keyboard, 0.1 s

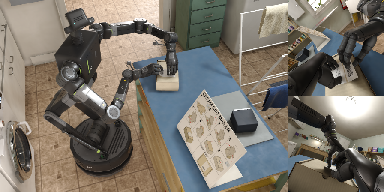R 51 1305 1451, 75 56 35, 61 -79 -6, 15, tips 14 31 125, 24 61 126, 6 61 126, -10 40 66, -21 39 60. L 111 1318 1449, -5 100 -3, -8 3 100, 30, tips 16 -24 124, 21 -69 126, 4 -69 125, -12 -70 122, -27 -72 109. Base. Camera 1412, -3 73 68, 100 4 0

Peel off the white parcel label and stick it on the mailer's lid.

R> a7 x2 thumb 0 1 0 L> x2
